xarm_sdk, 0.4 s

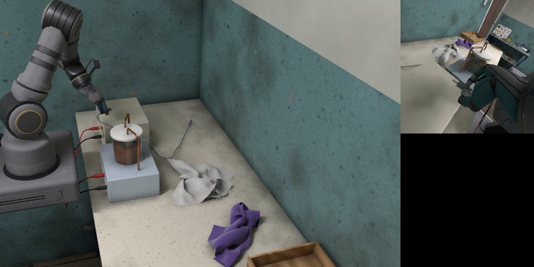R 291 236 160, 36 8 -93, 21 -98 -1, 1, tips 15 29 90, 15 48 92, 5 37 53. Base. Camera 178 -1083 836, 28 82 -50, 95 -30 4
arm.set_servo_cartesian([291.0, 235.7, 160.3, -179.5, -21.6, 11.8])
arm.set_gripper_position(14)
arm.move_thumb(15.0, 28.6, 90.4)
arm.move_index(15.4, 47.6, 91.6)
arm.move_middle(5.2, 37.4, 52.7)
base.move(0.0, 0.0, 0.0)

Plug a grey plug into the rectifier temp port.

arm.set_servo_cartesian([235.7, 229.7, 158.4, -179.7, -21.0, 9.1])
arm.set_gripper_position(0)
arm.move_thumb(15.9, 34.2, 88.4)
arm.move_index(16.4, 42.1, 88.6)
arm.move_middle(5.2, 37.5, 52.6)
base.move(0.1, 0.0, 0.0)
